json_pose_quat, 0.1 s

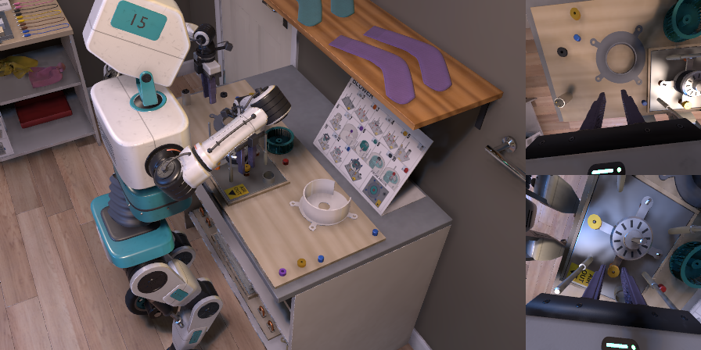R 370 5 863, 0 0 -100, 96 30 0, 37. L 380 330 946, 0 0 -100, 6 -100 0, 37. Base. Camera -227 -1247 2142, 34 64 -69, 89 -46 0
{"right": {"position": [0.370, 0.005, 0.863], "rotation": [0.000, -0.594, -0.805, -0.001], "gripper": 0.037}, "left": {"position": [0.380, 0.330, 0.946], "rotation": [0.000, 1.000, 0.028, 0.002], "gripper": 0.037}, "base": [0.000, 0.000, 0.000]}

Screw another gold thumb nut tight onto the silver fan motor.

{"right": {"rotation": [0.000, -0.592, -0.806, -0.001]}}
